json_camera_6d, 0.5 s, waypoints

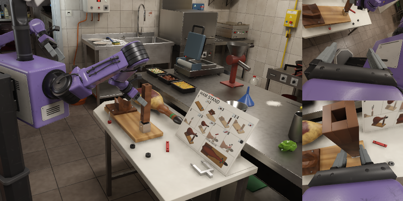R -48 7 1451, 58 55 60, 49 36 -79, 39. L -511 -246 1461, 60 79 -7, -9 -2 -100, 94. Base. Camera 774, 4 -92 -38
{"right": {"position": [-0.048, 0.007, 1.451], "rotation": [0.652, -0.756, 0.060, 0.489, 0.360, -0.794], "gripper": 0.039}, "left": {"position": [-0.511, -0.246, 1.461], "rotation": [0.792, -0.608, -0.056, -0.088, -0.023, -0.996], "gripper": 0.094}, "base": [0.000, 0.000, 0.000]}

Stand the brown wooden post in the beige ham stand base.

{"right": {"position": [-0.050, 0.019, 1.456], "rotation": [0.643, -0.763, 0.069, 0.497, 0.347, -0.795], "gripper": 0.029}, "left": {"position": [-0.512, -0.246, 1.461], "rotation": [0.792, -0.609, -0.056, -0.088, -0.023, -0.996], "gripper": 0.094}, "base": [0.000, 0.000, 0.000]}
